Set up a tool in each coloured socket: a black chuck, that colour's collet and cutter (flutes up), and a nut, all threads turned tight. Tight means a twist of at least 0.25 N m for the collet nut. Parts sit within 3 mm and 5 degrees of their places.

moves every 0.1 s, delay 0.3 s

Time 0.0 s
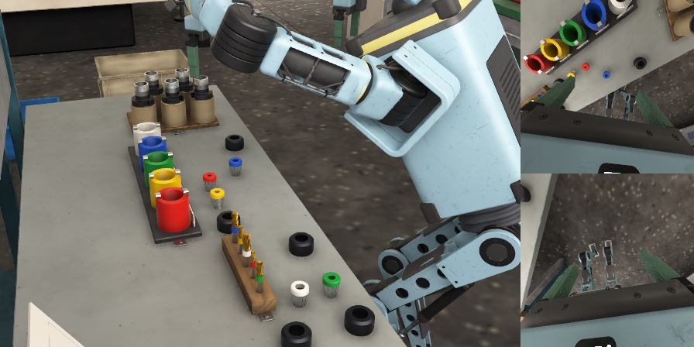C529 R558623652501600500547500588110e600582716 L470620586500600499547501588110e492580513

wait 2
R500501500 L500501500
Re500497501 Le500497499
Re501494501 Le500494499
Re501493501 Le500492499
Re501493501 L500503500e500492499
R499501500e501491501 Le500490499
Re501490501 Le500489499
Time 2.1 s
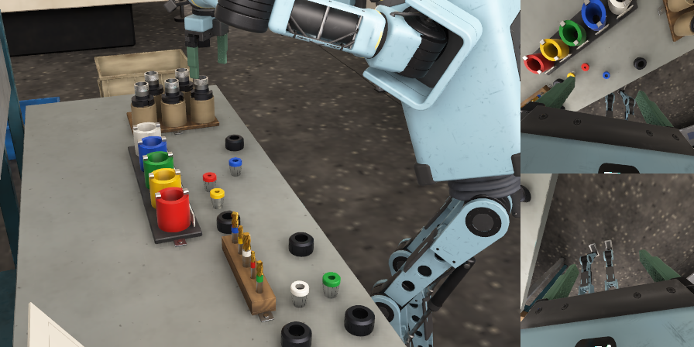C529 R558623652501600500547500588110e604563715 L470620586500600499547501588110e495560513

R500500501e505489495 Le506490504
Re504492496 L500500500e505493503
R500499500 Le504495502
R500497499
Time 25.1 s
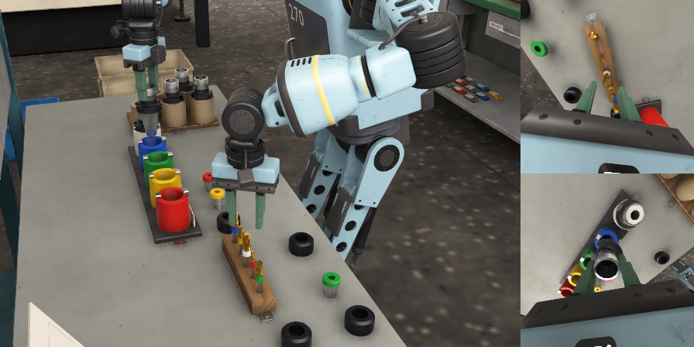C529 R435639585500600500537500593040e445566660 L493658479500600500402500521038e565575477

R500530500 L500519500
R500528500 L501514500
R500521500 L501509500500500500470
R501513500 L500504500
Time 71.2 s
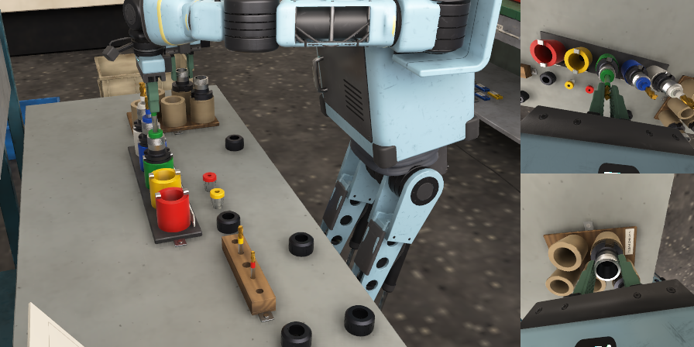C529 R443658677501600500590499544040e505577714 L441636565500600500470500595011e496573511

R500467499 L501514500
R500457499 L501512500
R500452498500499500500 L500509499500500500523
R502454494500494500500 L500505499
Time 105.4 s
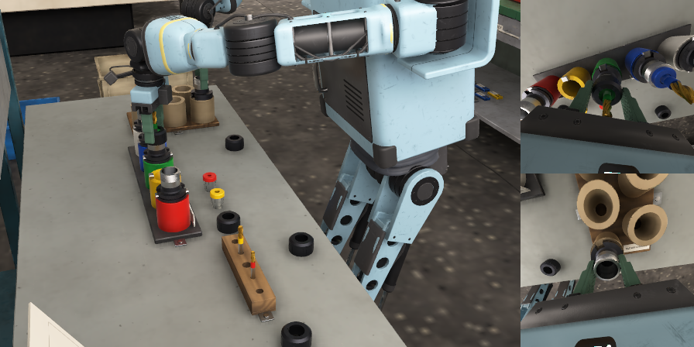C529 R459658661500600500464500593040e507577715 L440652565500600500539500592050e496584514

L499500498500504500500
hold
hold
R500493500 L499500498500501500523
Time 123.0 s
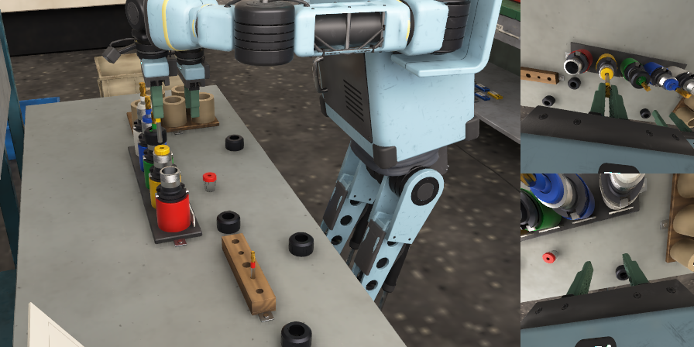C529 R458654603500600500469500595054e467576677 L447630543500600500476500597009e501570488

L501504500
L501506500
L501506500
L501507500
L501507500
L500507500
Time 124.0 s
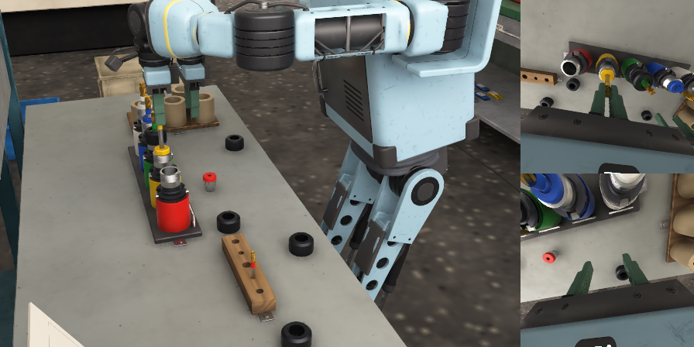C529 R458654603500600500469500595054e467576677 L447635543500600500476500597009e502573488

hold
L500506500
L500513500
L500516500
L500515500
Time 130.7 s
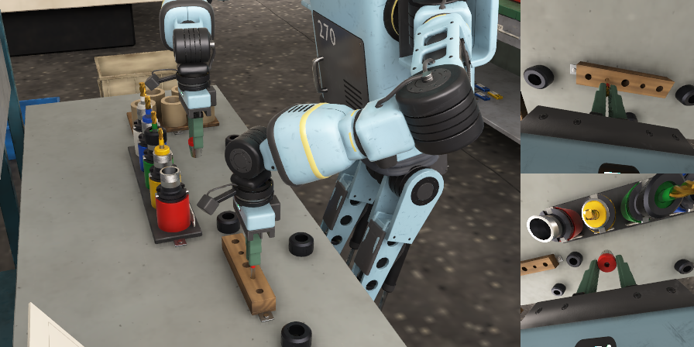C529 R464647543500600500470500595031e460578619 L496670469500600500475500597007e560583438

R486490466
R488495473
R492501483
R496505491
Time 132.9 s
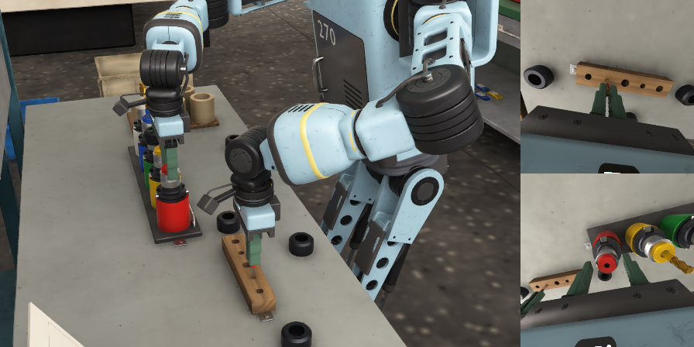C529 R455653520500600500469500595054e470583595 L496670469500600500475500597007e560583438

R504474508 L499474501
R510472515500500499518 L498468503
R517480527 L490467512
R523494539 L482470523e478488505
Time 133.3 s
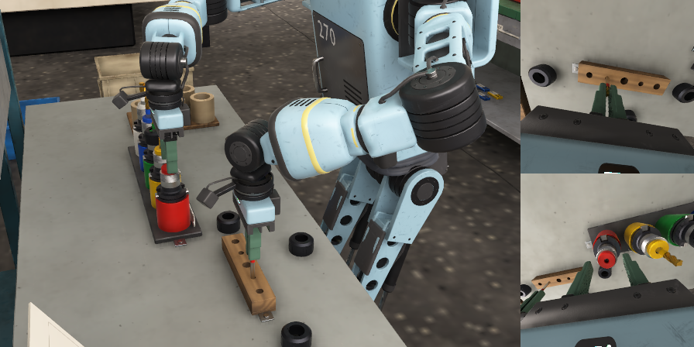C529 R455646522500600500469500595054e468580598 L496664469500600500475500597007e562581437

R523506546 L475474531
R520512549500500500500 L471475535
R515515552e489501546 L471478537
R509515553 L470478537
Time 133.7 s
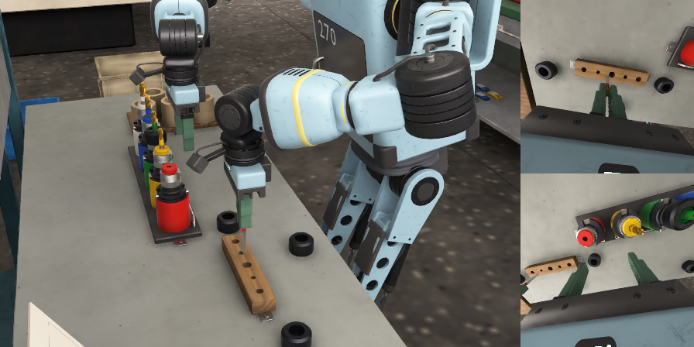C529 R464642537500600500470500595072e461576614 L489650478500600500475500597007e554576439

R502515554 L469479538
R498516553 L469480538
R494515551 L469480538e462489526
R493513547 L469481537500501501500
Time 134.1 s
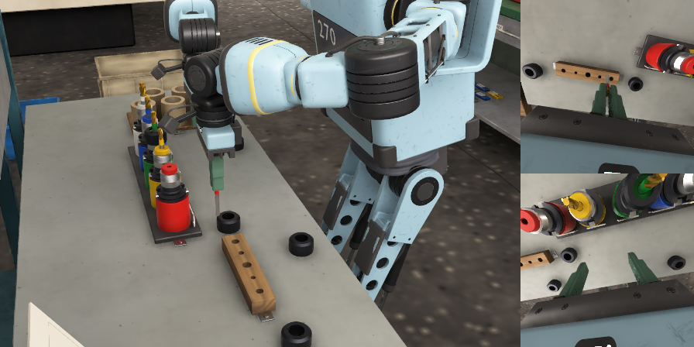C529 R468648559500600499470500595072e457577635 L476641494500600500475500597007e537573447

R494509535 L472483535
R496505522 L475486531
R498503510 L479490525
L483494520
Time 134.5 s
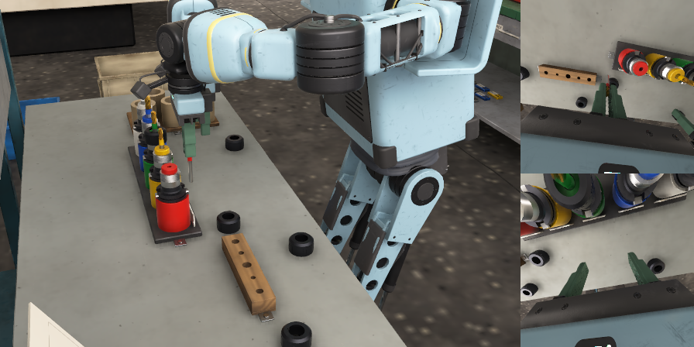C529 R466653579500600499470501595072e459579654 L463633511500600500475500597007e521569459

L487498516
L490501512
L494503507
L497503504
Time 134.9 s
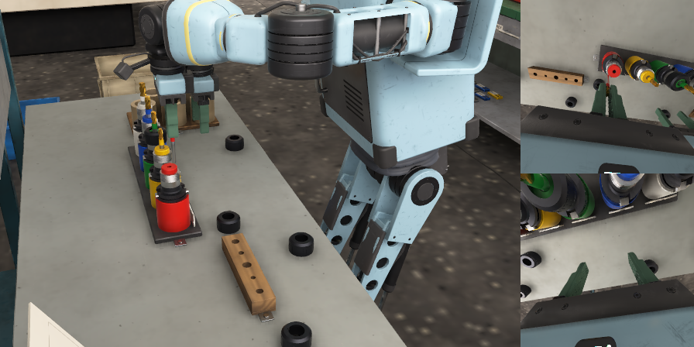C529 R465654582500600500469500595072e459579657 L456630520500600500476500597007e513568468

L499503502
hold
hold
hold
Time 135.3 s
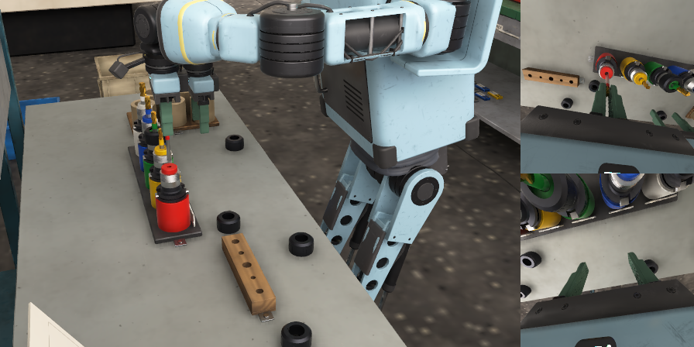C529 R465654582500600500470500595072e459579657 L454631522499600500476500597007e511569470

hold
L500502499
L500505498500500499500
L500507498
L500507499
L500507499
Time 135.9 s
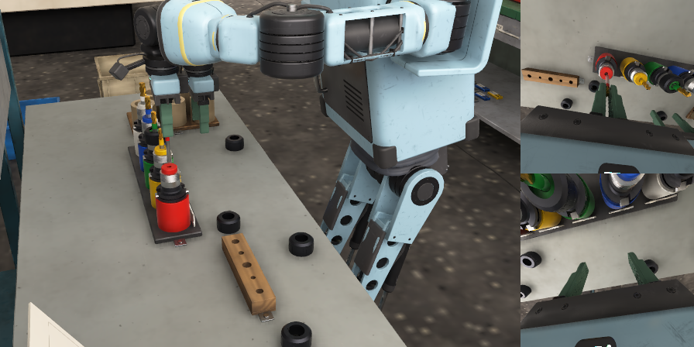C529 R465654582500600500470500595072e459579657 L454632522500600500476500597007e511570470

L500507499
hold
hold
hold
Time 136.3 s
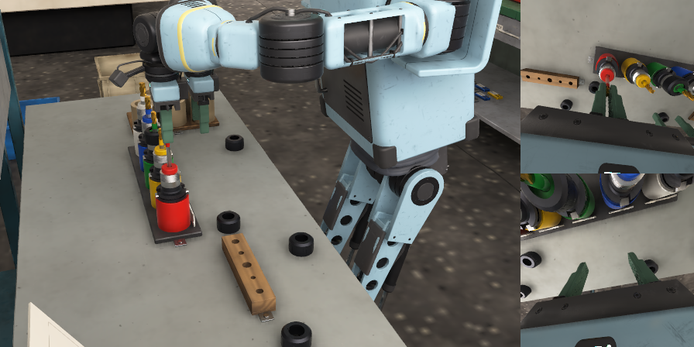C529 R465654582500600500470500595072e459579657 L454635522500600500476500597007e511571470

L500507500
L500513500
L500516500
L500514500
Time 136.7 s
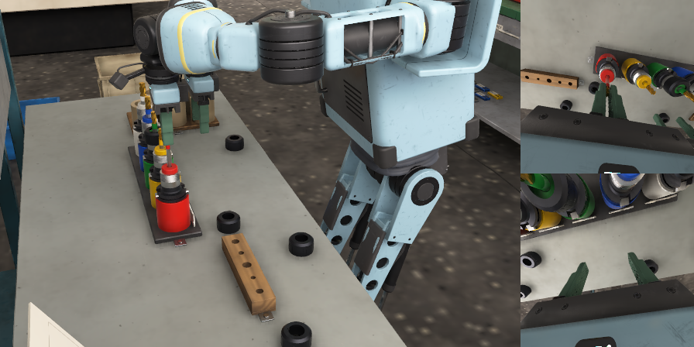C529 R465654582500600500470500595072e459579657 L454636522500600500476500597007e511572470

L500512500
L500509500500500500523
L500505500
hold
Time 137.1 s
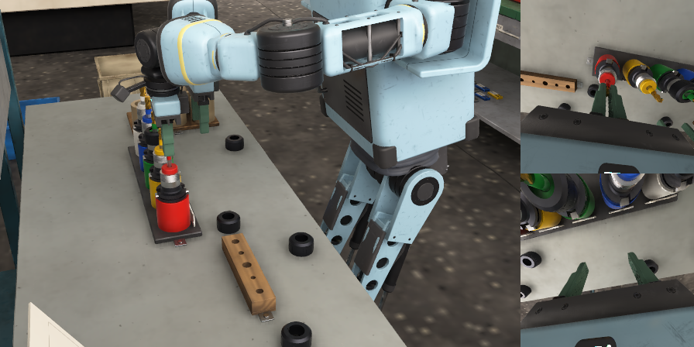C529 R465654582500600500470500595072e459579657 L454643522500600500476500597007e511575470

hold
hold
hold
L500499500
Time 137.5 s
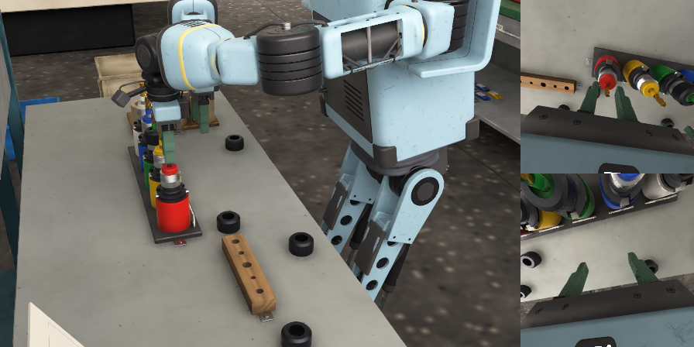C529 R465654582500600500470500595072e459579657 L454644522500600500476500597030e511576470

L500493500
L500486500
R501500497500501500500 L502478497500499500500e503485496
R502502493500502500500 L505474493500498500540
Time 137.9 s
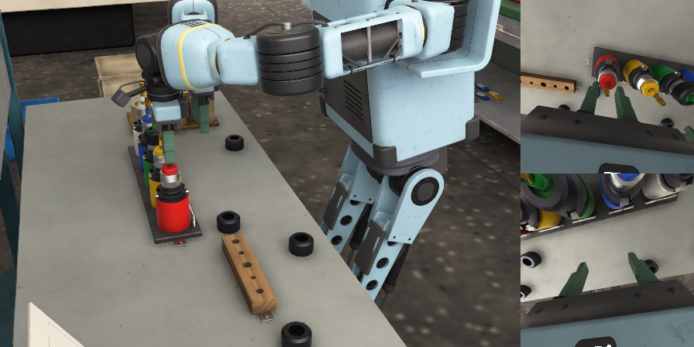C529 R465654582500600500470500595072e459579657 L454643522500600500476500597030e511576470

R504504487500504500500 L513483481500497500540
R506506482500505500500 L522496470500496500540
R507508475500507500500e497504473 L527507461500494500500
R509509470500508501500 L529514459500494500500
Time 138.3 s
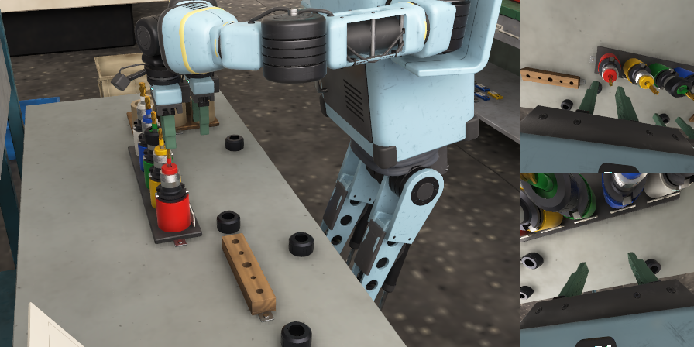C529 R466655579500600500473500596072e459580653 L457634518500600500473500596046e514570466

R510510469500509501500 L530519459500494500500
R510511469500509500500 L529521459500494500500
R510510468500509500500 L529520460500494500500
R510510468500509500500 L529520460500494500500
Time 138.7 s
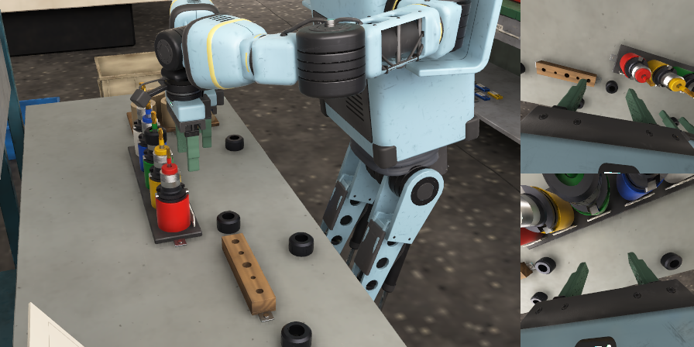C529 R470659567500600500484500599072e458583641 L469639500500600500465500594072e529572452

R510510468499510500500 L529521460500494499500e538505481
R510510468499510500500 L529521460500494499500e537504484
R510510468500509500500 L528520460500494500500e538505486
R510511468500509500500 L529521459500494500500e539506488
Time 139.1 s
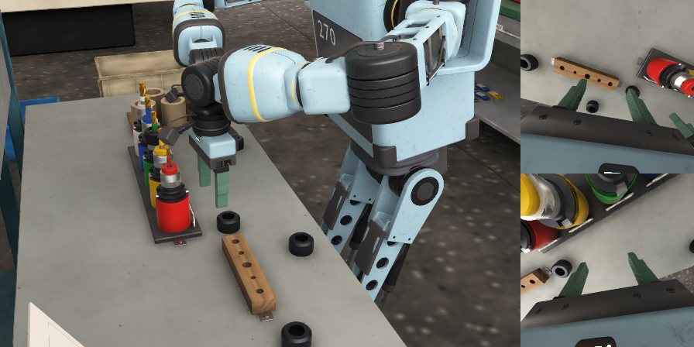C529 R474664553500600500498500600072e459588626 L481648483500600500456500590072e546576442

R510510468499509500500 L529521459500494500500e537505491
R510510469499509500500 L528520460500494500500
R509509471500508500500 L528520460499494500500
R509510473500508500500 L529521459499495500500
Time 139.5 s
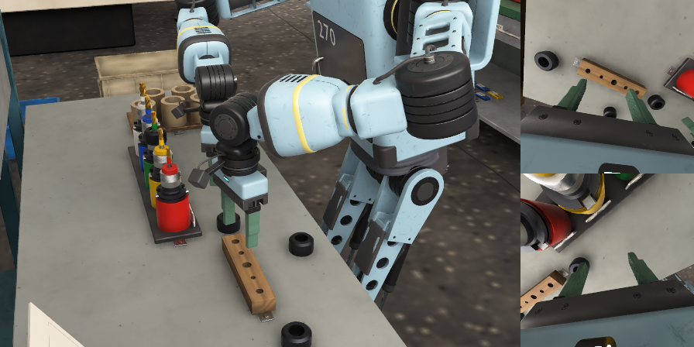C529 R479668539500600500512500599072e464592612 L494657465500600500448500586072e562578437

R507508476500507501500 L528520461500495500500
R506506481500505501500 L525518464500494500500
R505505486499504500500 L521515470500495500500
R503504489499503500500 L516512477500497500500
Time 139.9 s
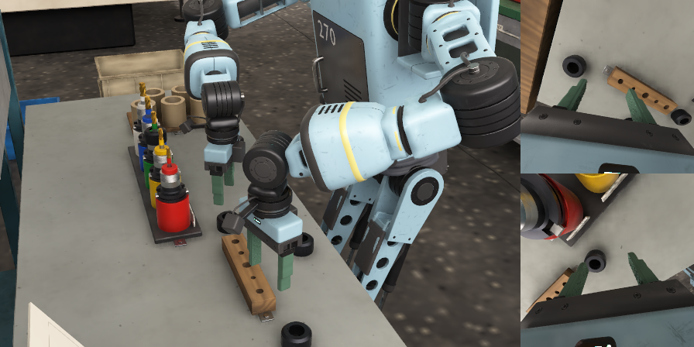C529 R482672527500600501524499597072e470596601 L506666448500600500442500581072e576580435

R502502492500502500500 L511508485500498500500
R502502494500502500500 L507505490
hold
hold
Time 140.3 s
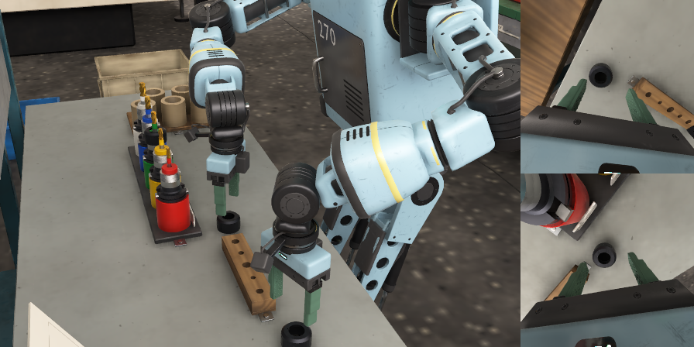C529 R484673522500600500529500596072e473597596 L513672437500600501437500578072e582580435

hold
hold
hold
R500505499 L500506499
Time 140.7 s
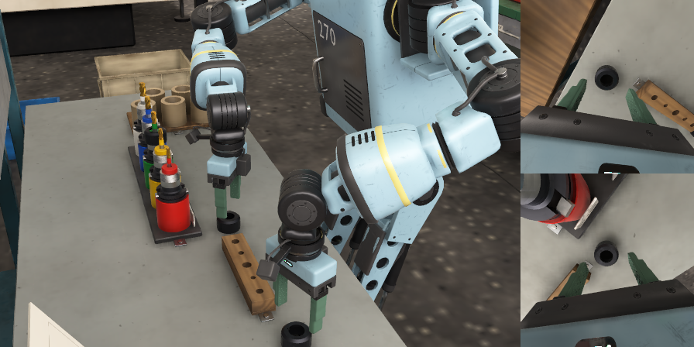C529 R484674521500600500530500595072e474598595 L514672436500600500437500578072e583580435

R499512499 L500513499
R500521499 L500521499
R499525499 L500525499499499500500
R500521500 L499522499
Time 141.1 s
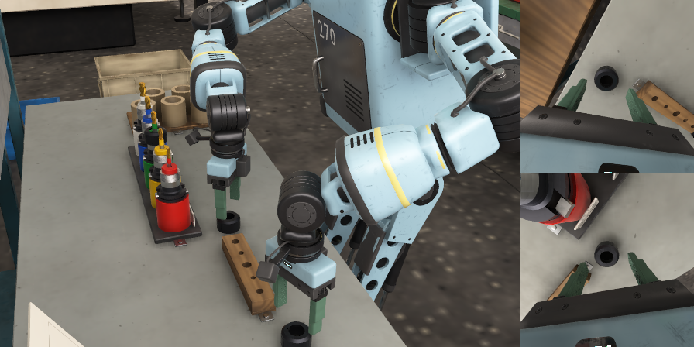C529 R484676521500600500530500595072e474599595 L514675436500600500437500578072e582581435

R500513500 L500515499500500500500
R500506500 L500507500
hold
hold
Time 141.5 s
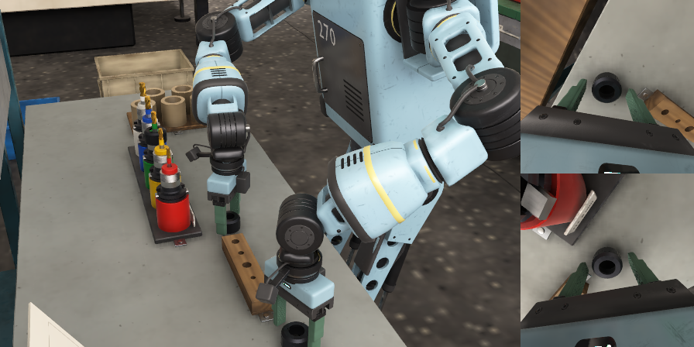C529 R484685521500600500530500595072e477604594 L514684435500600500437500577072e578584436

R500500500500500500468 L500500500500500500469
hold
hold
hold
hold
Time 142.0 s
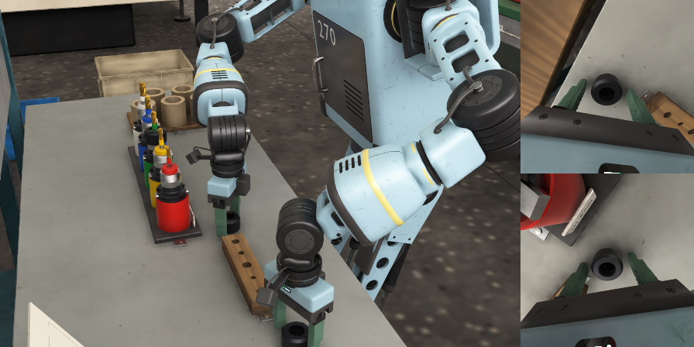C529 R484685521500600500530500595059e477604593 L514684436500600500437500577064e578584436

hold
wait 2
R500494501 L499492501500499500500e501494499
R499487503 L497484504500497500500
R495477512 L489476515500492500500
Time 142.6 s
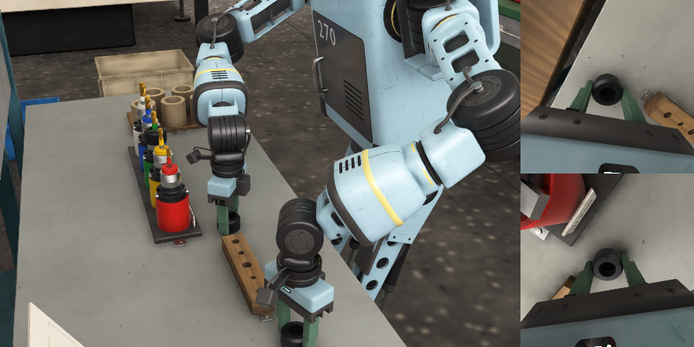C529 R484685521500600500530500595049e477604593 L514684435500600500437500577049e578584436

R492470522 L481472527500488500500
R488468531 L475471536500485500500
R487470535 L473473539500484500500
R486471538 L472475541500484500500
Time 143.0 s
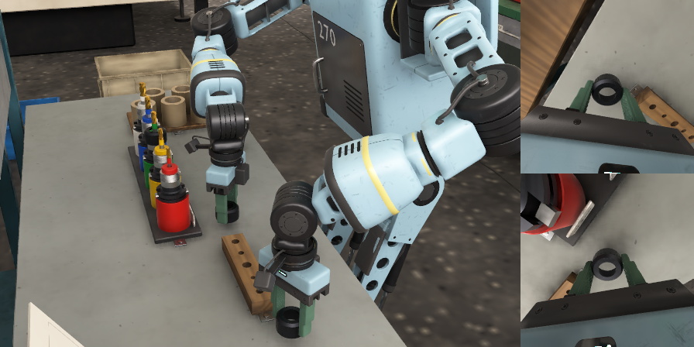C529 R482677526500600500530500595049e471599599 L510675441500600500429500570049e577582435

R485471539 L471476541501484500500e469495504
R484472539 L471476541501484500500
R482472537 L471476541500483500500
R480473536 L471478542500483499500
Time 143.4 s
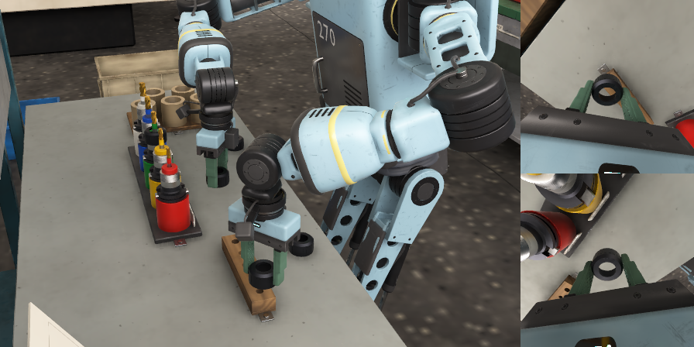C529 R476664542500600500530500595049e462590616 L497664459500600500414500551049e566580436

R477472535 L471476542500484500500
R475472533 L471476541500484500500
R474472531 L471476541500483500500e461491517
R472472529 L471477541500483500500e461490519
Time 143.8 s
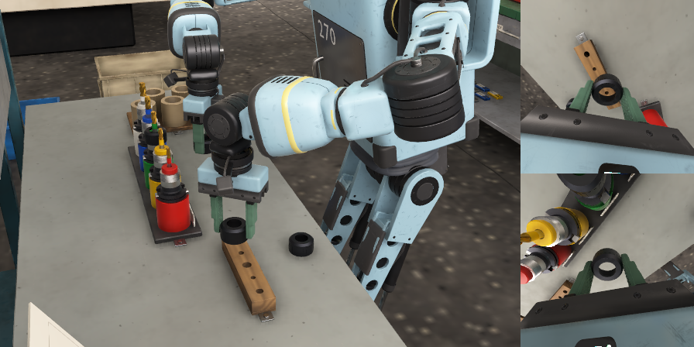C529 R467652557500600500530500595049e458582633 L485654477500600500404500528049e550579440

R469472528 L471477541501484500500e462490522
R467473526 L471477541501484500500
R466473524 L470476541500484501500
R470479522 L473480539500485500500
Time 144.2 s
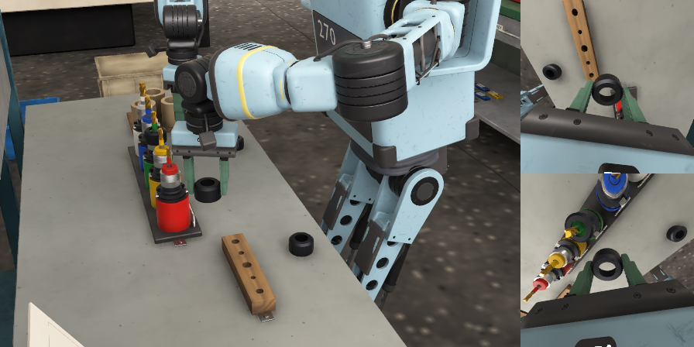C529 R455640570500600500530500595049e458575647 L472644495501600500400501504049e533575449

R473484520 L475482536500486500500
R477489516 L478485530500488501500
R482495513 L483491524500491501500
R487502509 L487496518500493500500
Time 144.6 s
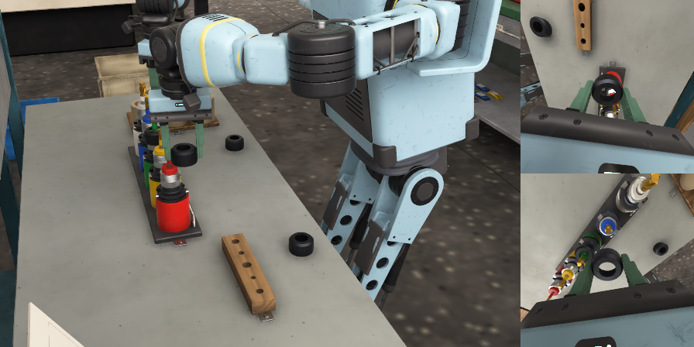C529 R441631580500600500530500595049e459571655 L460635512501600500402501481049e519572461

R492506506 L490499514500495500500
R496507503 L494502509500496500500
R498506501 L497503505
L499502502500499500500
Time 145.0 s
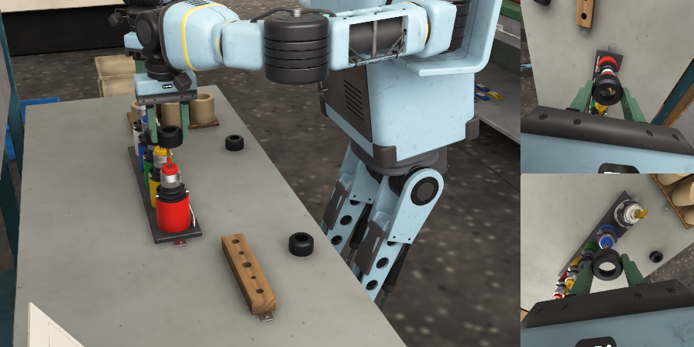C529 R435631584500600500530500595049e460571658 L454632521500600500405500469049e512571469

hold
hold
R500500500
hold
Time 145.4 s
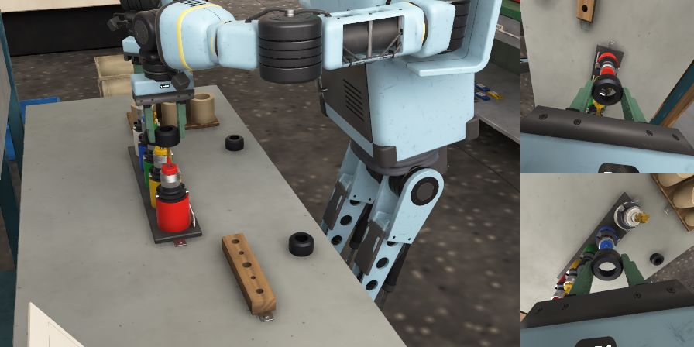C529 R435632585500600500530500595049e460572658 L453633522500600500406500467049e511571470

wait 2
R499507500 L500506499
R497517500 L500514498
R497531500e499512498 L500525498
R499538499e499515497 L500531499
R500535500e500515497 L500530500
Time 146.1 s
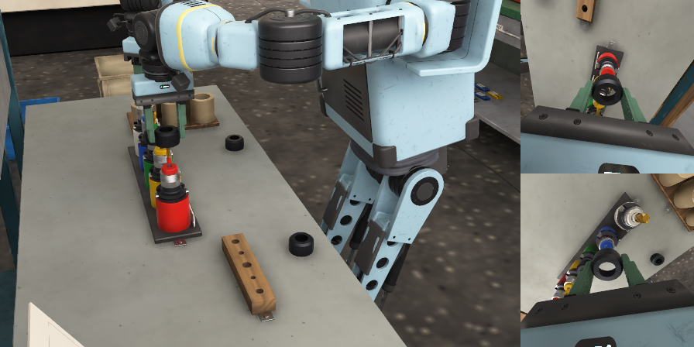C529 R434635585500600500530500595049e460574657 L453635522500600500406500467049e511573470

R500524500 L500521501
R500515500 L500513501
R501512500 L501511500
R500507500 L500506500
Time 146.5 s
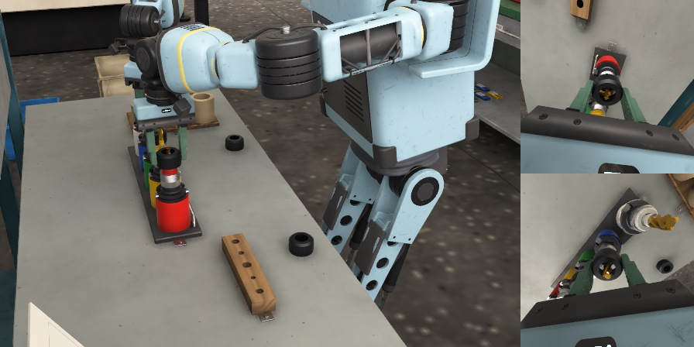C529 R434649584500600501530499595049e459580656 L453647522500600500406500467049e511579471

hold
hold
hold
R499500500499522500500 L500499499500519500500
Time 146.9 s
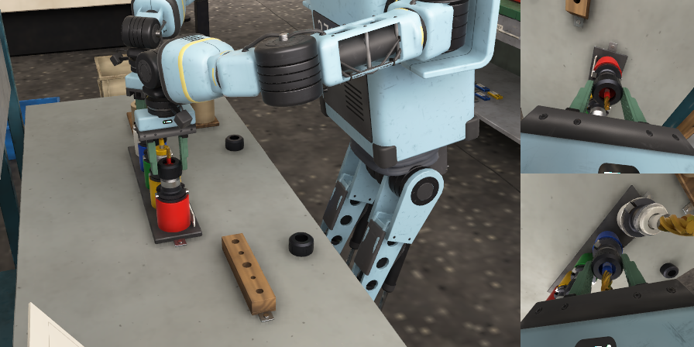C529 R434653585500600500530500595050e460581656 L453651522500600500406500467049e511581471

R499501500499545500500 L500499499500539500500
R499501500499554500500 L500499499500547500500e500496499
R500501500499554500500 L499499498500548500500
R500501500499554500500 L499500498500548500500
R500501500499554500500e500500501 L499500497500547501500
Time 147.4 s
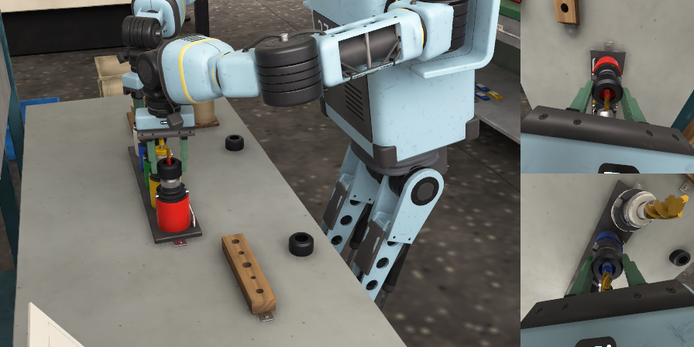C529 R434653585500600500567500575049e460582656 L454651522500600500400500504049e511580471

R500501500499554501500 L498499497500547501500
R500501500499554501500 L498499497499548500500
R500501500499554500500 L497499497499548500500
R500501500500554500500 L497499498500547501500
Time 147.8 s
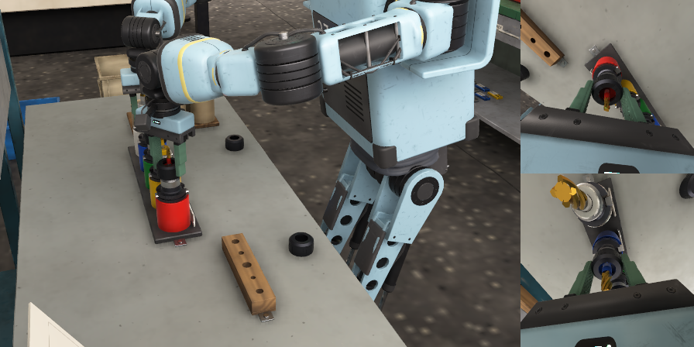C529 R434653585500600500600500504050e460583656 L454651522500600501427499569049e511580471

R500501500500554500500 L497500498500547501500e500496501
R500501500500554500500 L497500498499548501500
R500501499500554500500 L496499498499548502500
R500501499499554500500 L496499498499544502511
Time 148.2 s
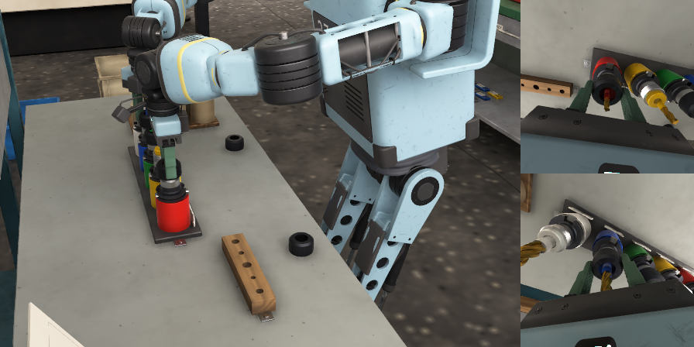C529 R434654585500600500572500430049e460584656 L453651522501600501490499599049e511580471

R500501499499554500500e500501501 L496499498500527501500
R500501499499554500500 L497500499500506501500
R500501499499554500500 L500501500499479501500
R500501499499554500500 L501500500499456500500
